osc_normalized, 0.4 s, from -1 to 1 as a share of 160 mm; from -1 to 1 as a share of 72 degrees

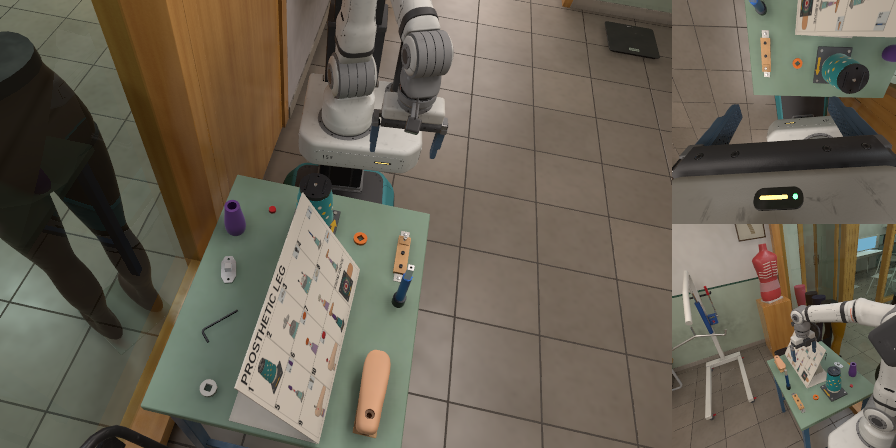R 417 119 368, 0 0 -100, 0 -100 0, 110. Base. Camera 1124 -1 1105, -57 0 -82, -9 99 6

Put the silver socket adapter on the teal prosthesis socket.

[0.000, 0.000, 0.000, 0.000, 0.000, 0.000, -1.00, 0.061, 0.009, -0.075]
